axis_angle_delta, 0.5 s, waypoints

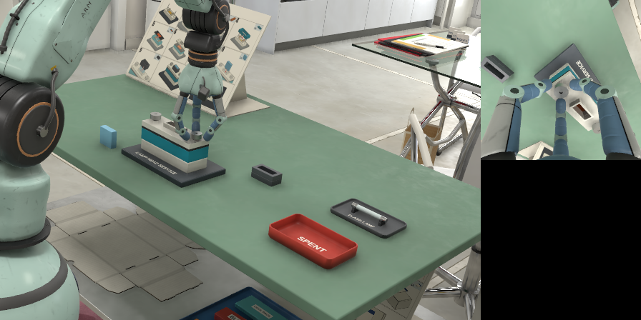R 466 130 82, 0 0 -100, -36 93 0, 33, tips 0 -25 147, 21 13 147, -21 12 147. Base. Camera -503 -867 629, 68 61 -40, 70 -71 10

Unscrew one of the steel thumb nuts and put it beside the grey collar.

position: 0.0 0.0 0.0; rotation: 0.01 0.00 -1.00 68.3; gripper: 3.4; thumb: 0.0 -0.1 0.0; index: 0.1 0.0 0.0; middle: 0.0 0.1 0.0
base: 0.0 0.0 0.0
